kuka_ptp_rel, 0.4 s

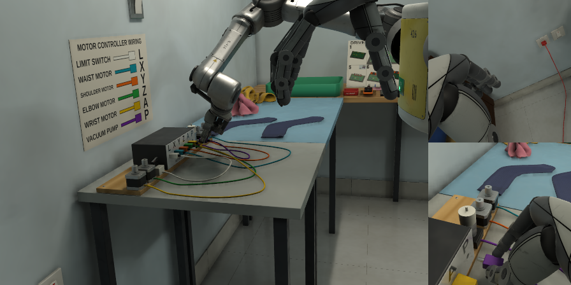R joints 102 41 -119 89 -104 84 2, 664 -264 59, 48 -12 -87, -24 -97 1, 4, tips 16 34 134, 17 61 135, 7 48 67, -11 47 60. L joints -20 77 64 128 93 -99 23, 370 563 320, 0 0 -100, -100 0 0, 104, tips 9 10 133, 25 -112 135, 7 -113 135, -11 -113 131. Torso joints 607. Base. Camera 444 1111 403, 13 -96 -25, -99 -12 -6

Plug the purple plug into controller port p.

R: PTP_REL {A1 -0.52, A2 -0.05, A3 0.55, A4 -2.88, A5 1.37, A6 -0.20, A7 -2.56}
R: GRIP(0.0)
